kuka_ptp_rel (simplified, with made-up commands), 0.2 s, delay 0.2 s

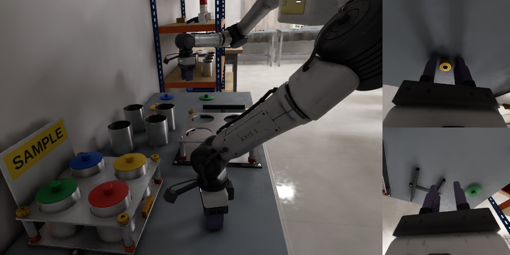R joints 28 47 -41 104 53 -94 9, 461 -314 179, 0 0 -100, 47 -88 0, 32. L joints 41 61 -89 83 67 -47 37, 394 453 15, 0 0 -100, 11 -99 0, 39. Torso joints 537. Base. Camera 421 908 471, 3 -91 -42, -100 0 -5

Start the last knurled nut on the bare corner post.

L: GRIP(14.8)
